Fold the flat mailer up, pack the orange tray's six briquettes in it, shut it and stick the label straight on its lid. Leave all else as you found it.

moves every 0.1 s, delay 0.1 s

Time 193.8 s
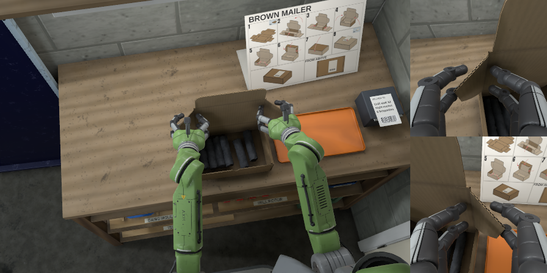C569 R548800390477557579596499528036t518474646i518526647m482528647r482474647e581788269 L485800380496558582600500504034t518525646i518475647m482473647r482526646e487787255

R487500489500515500500m500496499 L516499494500485500500m500504499
R485500487500503500500 L518499492500496500500t500502501
R484500486500491500500m500493498 L520499492500508500500m500506499
R484500487500483500500m500492498 L519500493500517500500m500507499
R485500490500480500500m500492498 L517500495500520500500m500508499
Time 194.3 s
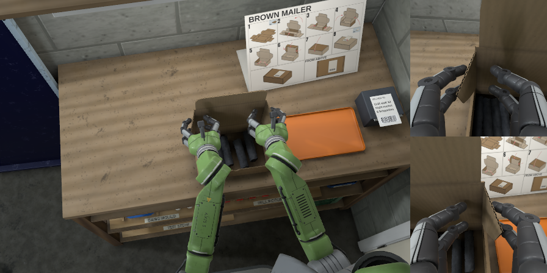C569 R542800385488557582599499515036t519474646i518526647m482530647r482474647e580788266 L493800377484557581598500519035t519526647i518475647m482471647r482526646e490788254

R486500493499481500500 L515500497500520500500t500499500
R487500495500483500500i500492499m500496499 L513500499499517499500i500506499m500505499
R491500497500489500500i500487498m500501501 L508500500499511499500i500511499m500499500
Ri500485497m500503501 Li500513498m500497500
Ri500487497m500504501 Li500512498m500496501
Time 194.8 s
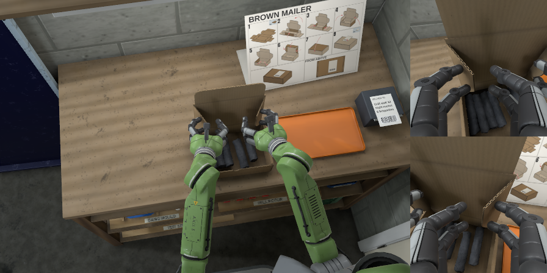C569 R535800381466556575591499542042t519474646i518532648m482522645r482474647e581789265 L500800376508557581600500490041t519525647i518468648m482479646r482526646e488788252

Ri500490498 L501500499i500510498
hold
Li500507498m500499500
hold
Ri500497500
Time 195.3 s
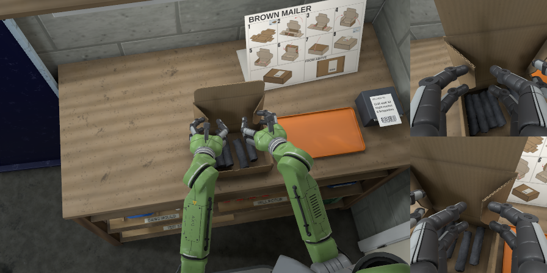C569 R535800381465557575590499543032t519474646i518523646m482526646r482474647e581789265 L500800376509557581599500489033t519525647i518476646m482475647r482526646e488788252

R501499500500501500500t500497500i500501500m500503500r500497500 L499500499500499500500t500503500i500501499m500497500r500502500
R506499502499507500500i500503500 L495500499500492500500
R511498505499513500500i500504500 L490500500500486501500i500499500
R515499507499518500500i500505500 L485499501500481501500i500498500
R516499508500520500500i500504501 L482499501500479500500
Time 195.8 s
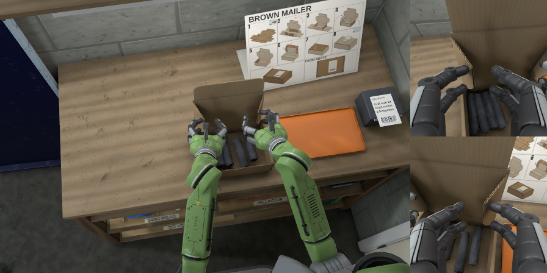C569 R537800382472557577594500534037t519472646i518525646m482528646r482471647e581789266 L498800376501558582600500499035t519528647i518477645m482472647r482527646e489788252

R515498505500519500500i500503501 L483498499501481500500i500497501
R514497498500515500500i500502501 L487496492501486500500
R514492481 L494493477500493501500i500498501
R514488468498501500500 L501488466500500502500i500498500
R515482469492493502500 L505483469500510505500
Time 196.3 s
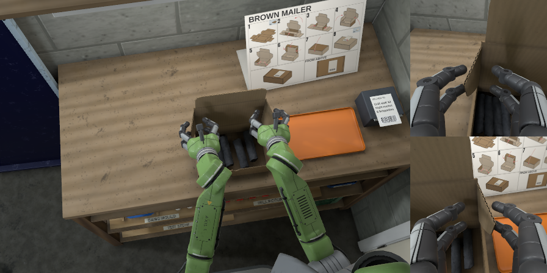C569 R545799383493558581600500508042t519471646i518529647m482529646r482471647e580789265 L490799373479557579597500525039t519528647i518473646m482472647r482528646e489788251

R517475479486487504500 L508478481500518509500i500499500
R518469488481481506500 L509474493500525512500
R518466495477477507500 L510471498500530514500
R517466503476475507500 L510470498500531515500
R516468511477476507500 L511469497500531515500
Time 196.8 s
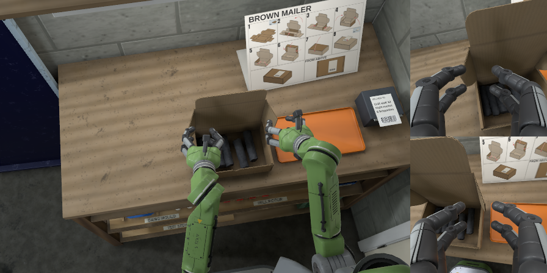C569 R554785371468576556593515533042t519471646i518529647m482529646r482471647e583784280 L495786364500555583597519487040t519528647i518472647m482472647r482528646e488790246

R512475520481479506500 L510473498500527513500
R507481527484482505500 L508477499501523510500
R504486530486484505500 L507480500500521509500
R502489531487486505500 L507482504500520509500
R501491530488488504500 L508485510500520510500
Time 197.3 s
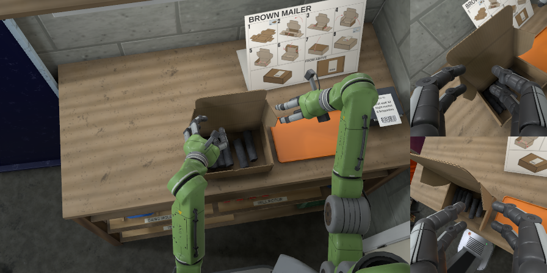C569 R557776381448584518577536553042t519471646i518529647m482529646r482471647e587763303 L500775363522557579580536451040t519528647i518472647m482472647r482528646e487788254

R501493520493492502500 L509489516500520509500
R500496508498497501500 L509492520500520509500
L508493521500519509500
L509493522501519509500
R500498498 L509495524501519509500
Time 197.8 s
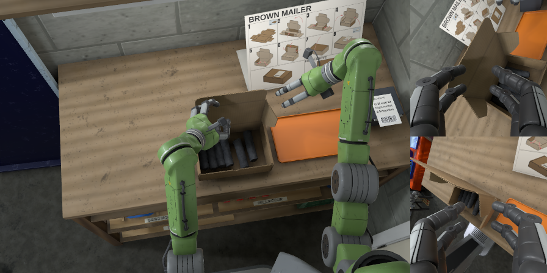C569 R558774390444583502569545556042t519471646i518529647m482529646r482471647e588750316 L505770372539563568551547428040t519528647i518472647m482472647r482528646e485780270

L509496525501519508500
L509496524500518508500
L508496521500515507500
L505497513501510505500
hold
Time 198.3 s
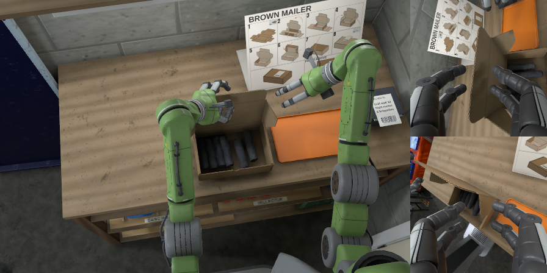C569 R558774390444583502569545556042t519471646i518529647m482529646r482471647e588750316 L510768385549569553518552416040t519528647i518472647m482472647r482528646e484769288

hold
hold
hold
hold
hold
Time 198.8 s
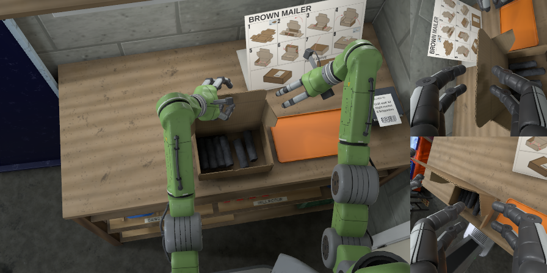C569 R558774390444583502569545557042t519471646i518529647m482529646r482471647e589750316 L511768386550569552514553416040t519528647i518472647m482472647r482528646e484768289

R499500499 L499500500
hold
hold
hold
L500509496
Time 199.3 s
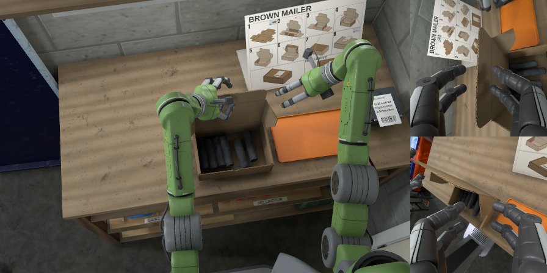C569 R557774390444583502569545557042t519471646i518529647m482529646r482471647e588750316 L510768386549569552514553416040t519528647i518472647m482472647r482528646e484768290

L501519494
L501522494504500501500
L501518495509501501500
L501513494514501502500
L500509493517500503500
